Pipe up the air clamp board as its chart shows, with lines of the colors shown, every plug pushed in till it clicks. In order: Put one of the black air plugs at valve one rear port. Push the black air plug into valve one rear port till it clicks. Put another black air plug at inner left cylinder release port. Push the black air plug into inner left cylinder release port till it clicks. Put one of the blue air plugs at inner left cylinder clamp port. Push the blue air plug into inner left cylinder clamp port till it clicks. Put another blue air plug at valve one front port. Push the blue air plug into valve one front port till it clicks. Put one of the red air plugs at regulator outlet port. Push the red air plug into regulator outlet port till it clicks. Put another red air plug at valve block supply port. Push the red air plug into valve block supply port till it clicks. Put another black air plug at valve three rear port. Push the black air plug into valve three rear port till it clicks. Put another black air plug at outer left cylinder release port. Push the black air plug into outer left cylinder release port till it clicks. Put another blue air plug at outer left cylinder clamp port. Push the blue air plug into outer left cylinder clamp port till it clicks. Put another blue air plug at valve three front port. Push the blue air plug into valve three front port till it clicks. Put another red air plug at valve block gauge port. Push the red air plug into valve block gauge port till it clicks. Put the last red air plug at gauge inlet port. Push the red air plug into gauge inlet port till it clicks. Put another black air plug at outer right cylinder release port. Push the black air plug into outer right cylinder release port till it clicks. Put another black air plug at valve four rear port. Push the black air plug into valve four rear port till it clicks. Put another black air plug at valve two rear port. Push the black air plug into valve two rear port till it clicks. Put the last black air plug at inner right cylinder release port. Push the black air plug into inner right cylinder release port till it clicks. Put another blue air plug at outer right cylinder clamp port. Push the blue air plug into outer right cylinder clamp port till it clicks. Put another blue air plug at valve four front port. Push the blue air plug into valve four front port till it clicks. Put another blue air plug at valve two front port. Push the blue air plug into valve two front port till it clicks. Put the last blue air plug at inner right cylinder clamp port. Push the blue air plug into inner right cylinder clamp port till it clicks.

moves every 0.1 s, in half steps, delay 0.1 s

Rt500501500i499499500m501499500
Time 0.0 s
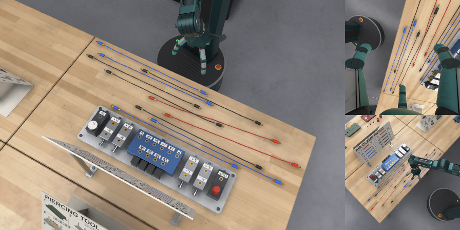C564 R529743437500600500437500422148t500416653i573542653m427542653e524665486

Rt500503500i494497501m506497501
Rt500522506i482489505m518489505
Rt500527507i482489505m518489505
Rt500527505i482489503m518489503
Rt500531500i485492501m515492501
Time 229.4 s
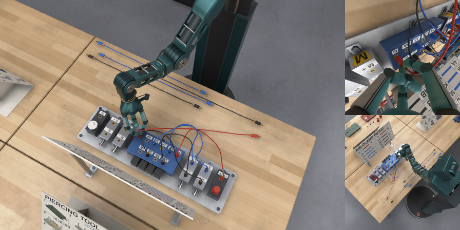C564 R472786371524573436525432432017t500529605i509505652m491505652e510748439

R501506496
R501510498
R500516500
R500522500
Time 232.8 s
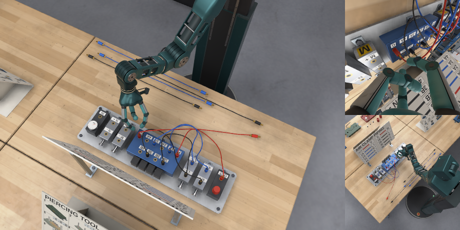C564 R472775376517562423526422443030t500530606i517510652m483510652e513754447

R567438514457534482500
R588458505463540467500
R602480497475542456500
R610494493485542448500
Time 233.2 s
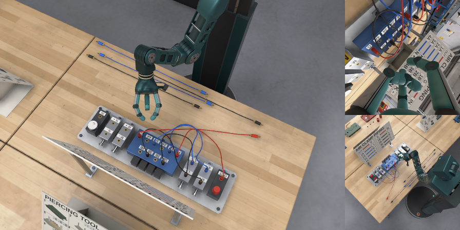C564 R488764377502538408495408462030t500530606i517510652m483510652e528763458

R612506491496538445500
R614514492503534443500
R612522493510532442500
R609526495516528442500
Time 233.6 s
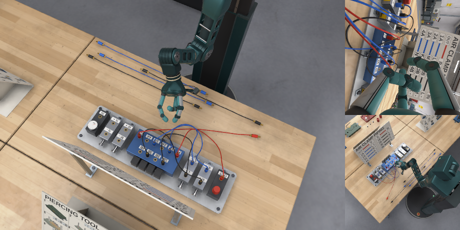C564 R512767376492541409449420468030t500529606i517510652m483510652e541767465

R607530494524526442500
R605532496530522442500
R601534496534518443500
R599534496536516445500
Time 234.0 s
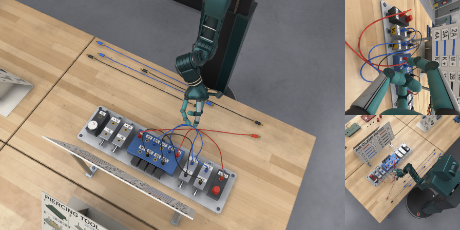C564 R534774376497561421417455468030t500530606i517510652m483510652e545767465

R596534497540514447500
R596536499541514447500
R594536499543512448500
R594536499545512450500
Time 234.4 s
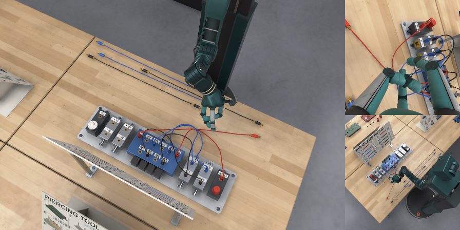C564 R555782376517580442404499471030t500529606i517510652m483510652e545767461

R592536498545512450500
R591536500547510451500
R591538500547510451500
R589540500546512453500
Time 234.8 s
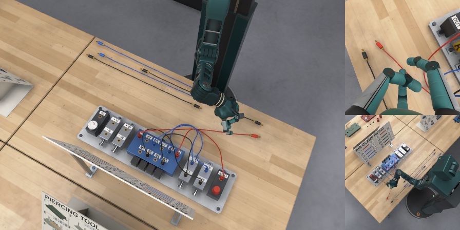C564 R576790377543585468410540486030t500530606i517510652m483510652e546766456

R581538499543512456500
R573536499540510461500
R552526500528508472500
R532516498517506482500
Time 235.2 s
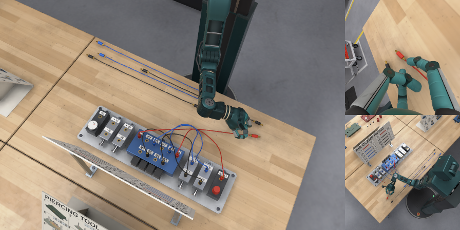C564 R592797378563577488424564508030t500529607i517510652m483510652e548765452

R515508500
R504504501503502497500
hold
R500500500500500500500
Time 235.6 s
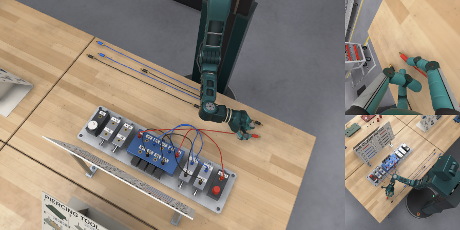C564 R594798378566574490427567512030t500530606i517510652m483510652e548765452

hold
hold
hold
R505506497
R512514495500498500500
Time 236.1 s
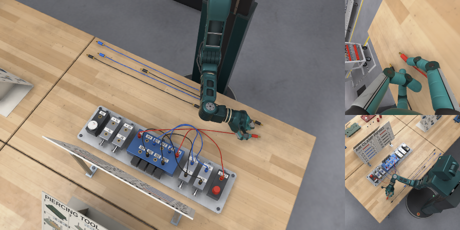C564 R594798378566574490427567512030t500530606i517510652m483510652e548765451

R519522493
R523526492498498499500
R522522494
R517516498
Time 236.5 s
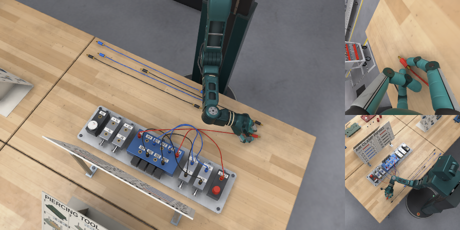C564 R599803376566574490427567510030t500529606i517510652m483510652e549764449

R508510500
hold
Ri500500501m499501501
Ri500500502m498501502
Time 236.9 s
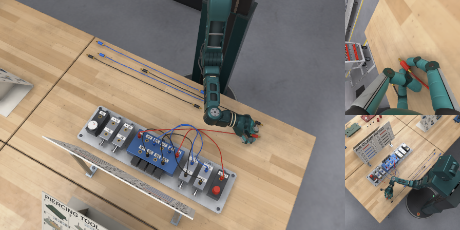C564 R600804376567574490427567510028t500530606i516509653m484509652e549764449

hold
Ri502501502m497502502
Ri492496500m508496500
Ri486492494m513493495
Ri488493494m511494495
Ri491496495m508497496
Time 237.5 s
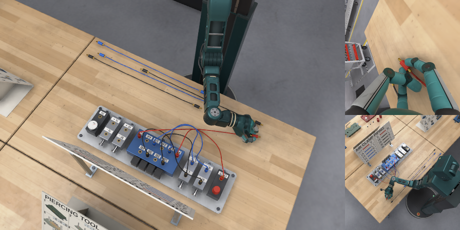C564 R600804376566574490427567510022t500530606i512507653m487507653e549764449

Ri491496495m508497497
Ri491496495m508497497
Rt500500499i491496495m508497497
hold
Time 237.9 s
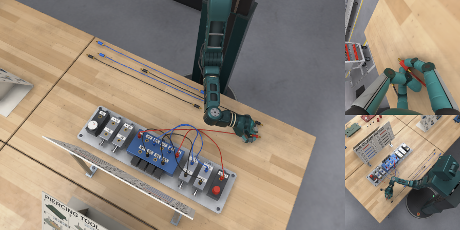C564 R600804376566574490427567510022t500529606i512507653m487507652e549764449

hold
hold
R500498500
R500496500
hold
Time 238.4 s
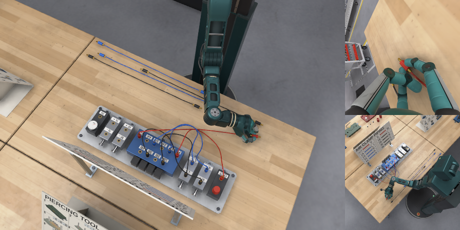C564 R600804376566574490427567510022t500529605i512507652m487507653e549764449

hold
hold
Rt500500498i491495496m509495496
Ri485491492m516491491
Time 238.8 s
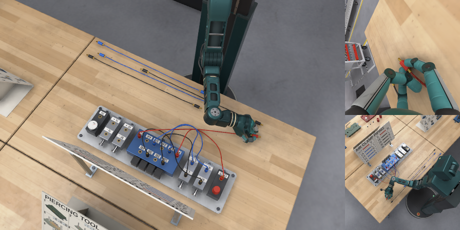C564 R600804376566574490427567510022t500529605i512507652m487508653e549764449

Rt500500499i485492491
Rt500500501
Rt500500502
Rt500500502i487493492m516491490
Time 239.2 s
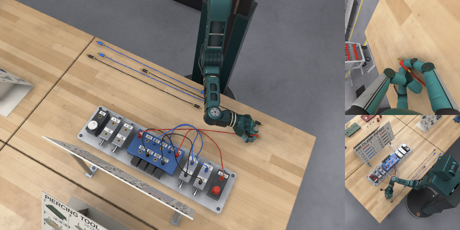C564 R600804376566574490427567510021t500530604i510506652m487508653e549764449

hold
hold
hold
R496486501
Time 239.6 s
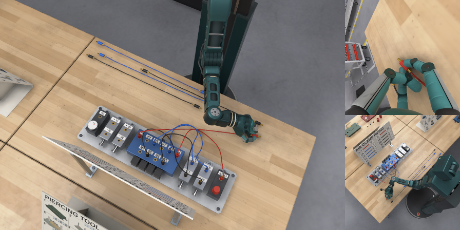C564 R600804376566574490427567510021t500529606i510506652m487508653e549764449

R491468502
R478454504499500504500
R462446510493498511500
R436442522481498524500
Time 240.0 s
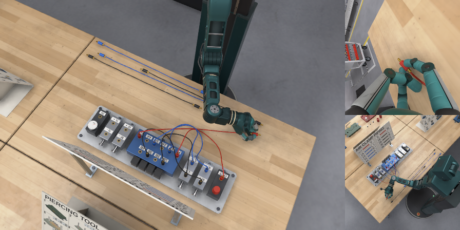C564 R596796377565575489425566509021t500530606i510506652m487508653e549764451

R412446534470498540500
R399458543463498550500
R395468544460498555500
R393476543461498558500
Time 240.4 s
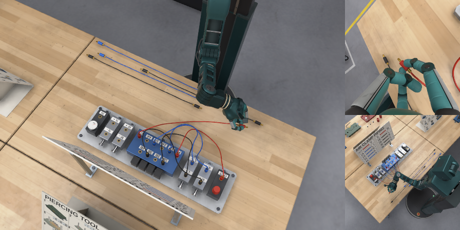C564 R577786384540587471409541496021t500529606i510506652m487508653e547767462

R391482543463498558500
R389484542466498557500
R387486542468496558500
R384486539470496558500
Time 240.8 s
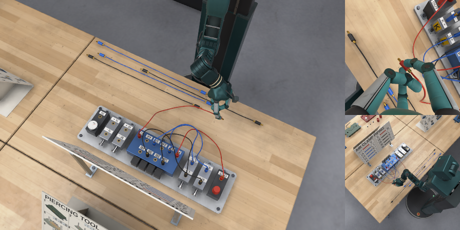C564 R552782392505585447401499489021t500530606i510506652m487508653e550768475

R383486534474494557500
R383486532478494556500
R382488528480492557500
R380488521485490554500
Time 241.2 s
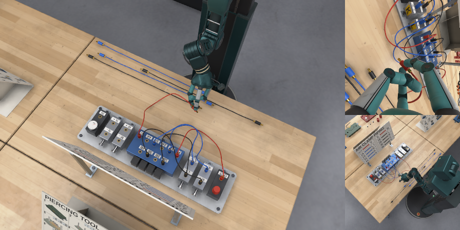C564 R526778399476569432410458489021t500530606i510506652m487508653e555768483

R375490516490488551500
R375492511496486546500
R374494507499486543500
R373496501502484540500
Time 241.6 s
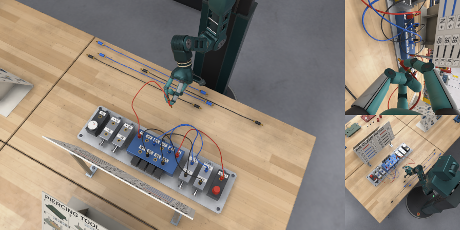C564 R500775402462553424432429485021t500529606i510506652m487508653e552768478

R372498496507482535500
R372500492511480530500
R373504488513478526500
R374506484519476522500
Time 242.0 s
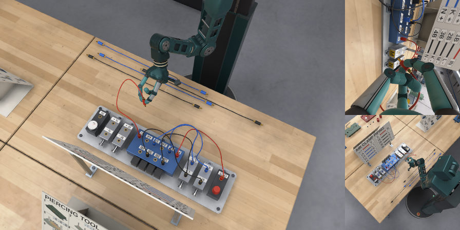C564 R473775401461547421453416473021t500530606i510506652m487508653e534766468

R374508482524476519500
R374510482527476516500
R377512481527476514500
R388522478528476510500
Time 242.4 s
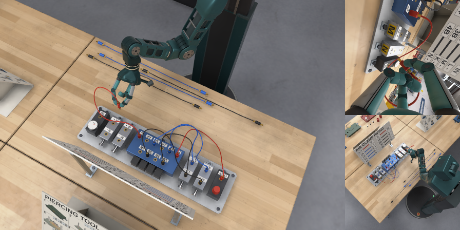C564 R446777398470555422471417452021t500529606i510506652m487508653e511756458

R402532477527480507500
R440534484519488505500
R477532492510494503500
R497520497
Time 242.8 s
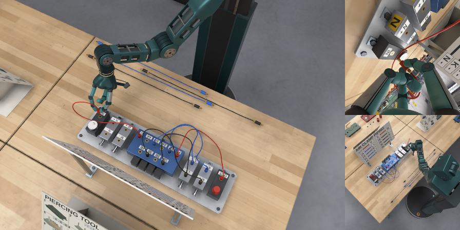C564 R429784394477566428482425437021t500530606i510506652m487508653e498747452

hold
hold
hold
hold
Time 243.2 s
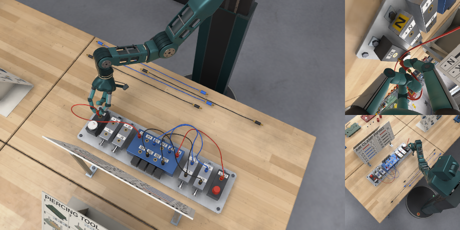C564 R429785394477566429482425436021t500530606i510506652m487508653e498746452

hold
hold
R502500501
R502502501499500502500
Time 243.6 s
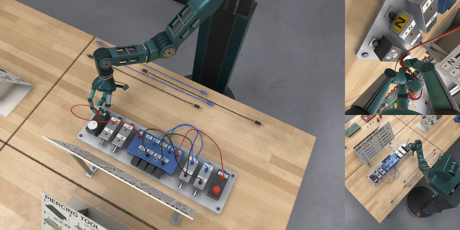C564 R430785394476566429482425436021t500530606i510506652m487508653e499747452

R502506501499502504500
R502512501497504503500
R502512501
R502512501
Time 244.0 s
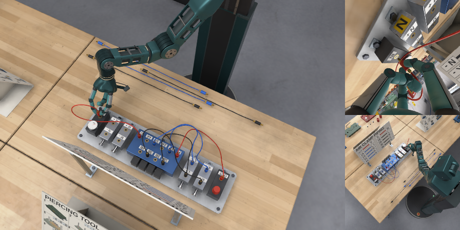C564 R430788394474565428483424438021t500530606i510506652m487508653e500748453

R500512500
R500512500
hold
hold
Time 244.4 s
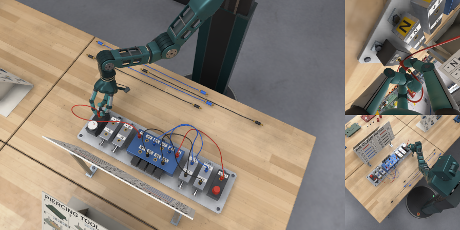C564 R430789394474565428483424438021t500529606i510506651m487508653e501749453

hold
hold
R500506500
R500510500
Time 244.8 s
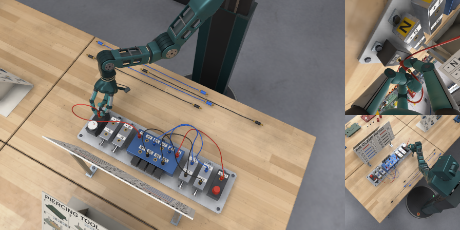C564 R430790394474565428483424438021t500530606i510506651m487508653e501749453

R500512500
R501514498
hold
hold
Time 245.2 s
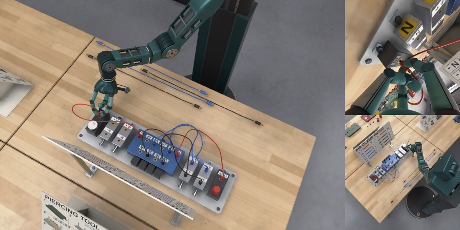C564 R430791394474564428483423438021t500530606i510506651m487508653e501749453

hold
Ri505503500m496502500
Rt500499498i507504499m493504500
R500506500i507504499m492505500
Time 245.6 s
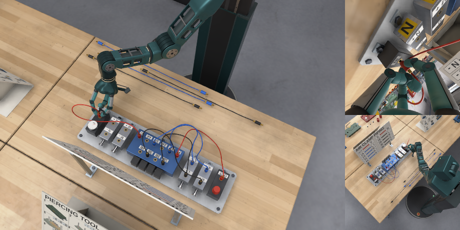C564 R430792395474565428483424438026t500529605i513508651m484509653e501749453

Ri508504500
Ri503502501m500500501
Ri500500502m503498500
Rt500501501i498499502m504498500
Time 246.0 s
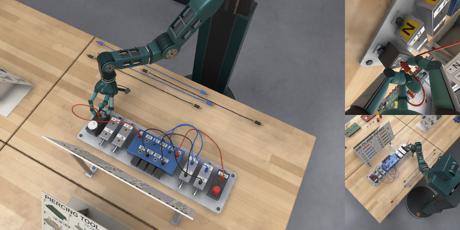C564 R430792394474565428483424438032t500529604i519511651m480511653e501749453

hold
Rt500501502
hold
hold
R499490498505498497500
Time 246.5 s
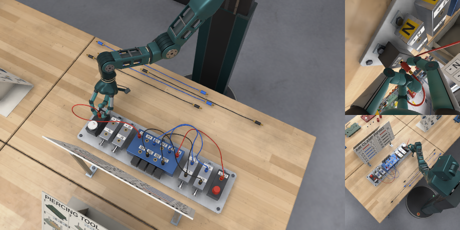C564 R430792394474565428483424438030t500530606i517510653m483510653e501749453

R497478495510496492500
R495472495513494491500
R495476496513494491500
R499484498510496494500
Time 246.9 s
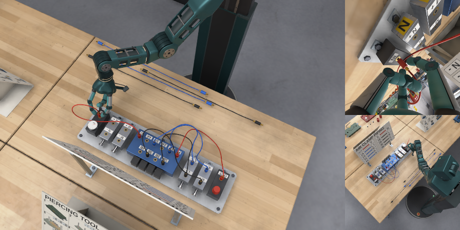C564 R429787394479571432481429432030t500530607i517510653m483510653e496743449

hold
hold
hold
Ri492495500m509495500
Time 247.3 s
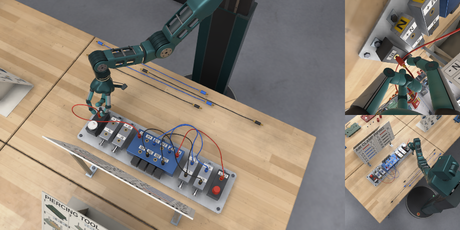C564 R429786394481573435481432429030t500530606i517510653m483510653e495742448

Ri490494498m511494497
Ri489493497m512493496
Ri491495496m510494495
Ri487492493m513492493
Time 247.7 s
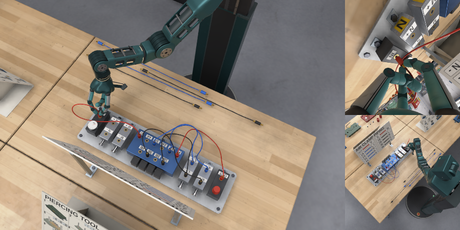C564 R429786394481573434481432429018t500530607i510506652m490506652e495742448

Rm514492492
hold
Rt500499498
Rt500499497
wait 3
R501502496
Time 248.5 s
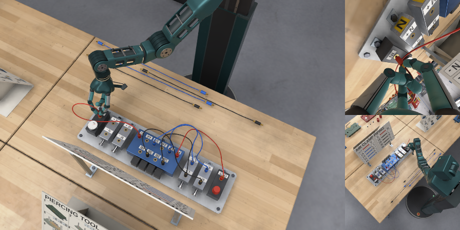C564 R429786394481573434481432429017t500529604i509505652m491505652e495742449

R500502494
R499506496
R501510498
R502516501
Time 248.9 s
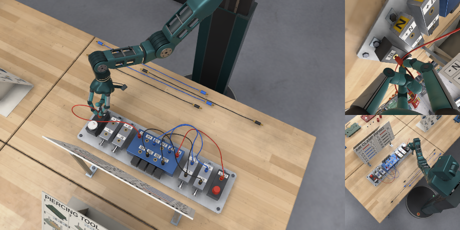C564 R429786393481573434481432430017t500529604i509505652m491505652e495742448

R502522501
R500526500
R502528501
hold
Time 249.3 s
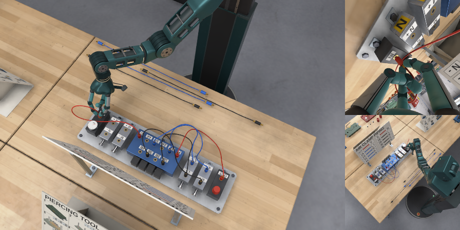C564 R429788393481572434481431430017t500529603i509505652m491505652e495742448

hold
R502512501t500500501
R502506501t500500502
R501500498t500501502
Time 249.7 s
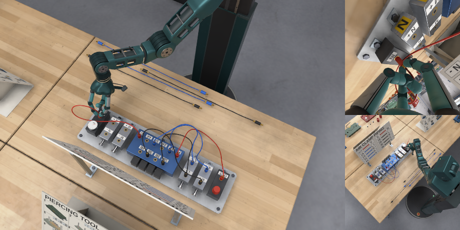C564 R429788393481572434481431430017t500529604i509505652m491505652e495742448

R502496499t500501502
R502494499
hold
hold
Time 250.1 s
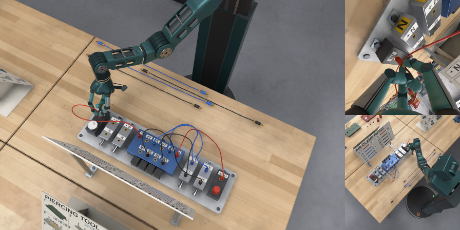C564 R429788393481573435480432429017t500530607i509505652m491505652e495742448

Rt500499497i508504499m492504499
Rt500499498
Ri508504499m492504499
R499500502t500500501i508504501m492504501
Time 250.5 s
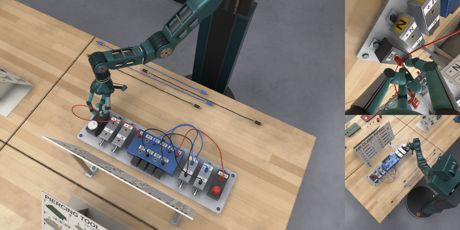C564 R429787393481573434481432429027t500529604i515509651m485509651e495742448

Ri503502501m497502501
Rt500500501i500500501m500500501
Rt500500501m502499501
Rt500500501
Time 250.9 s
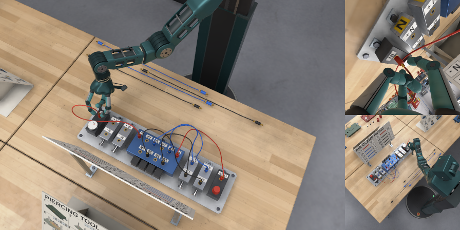C564 R429787393481573434481432429030t500529606i518510652m482510652e495742448

hold
hold
R504488509
R505472518
R505456528499498502500
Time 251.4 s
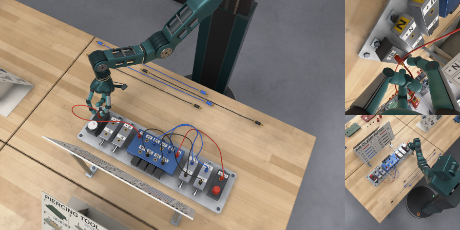C564 R430784395481573434481432429030t500529606i518510652m483510652e495743449

R498444537498496506500
R482430551500488516500
R464420565505478528500
R457432582517468536500
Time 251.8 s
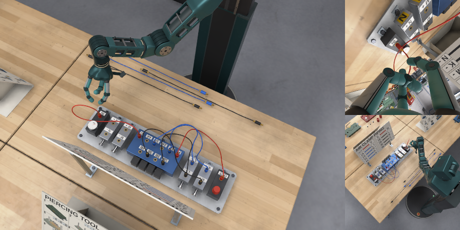C564 R426770405478571433495431428030t500529606i518510652m483510652e494743454

R458456592533464540500
R464488594546466537500
R471514590553468533500
R478532587556468530500
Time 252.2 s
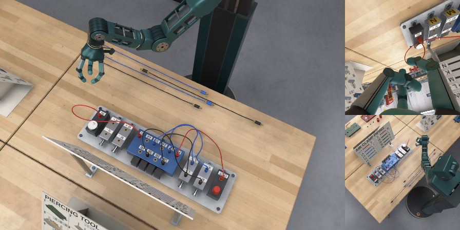C564 R418766426473582450531458415030t500529606i518510652m483510652e493744457

R481540586558470530500
R483548586560472529500
R486554588561472527500
R489558586562472525500
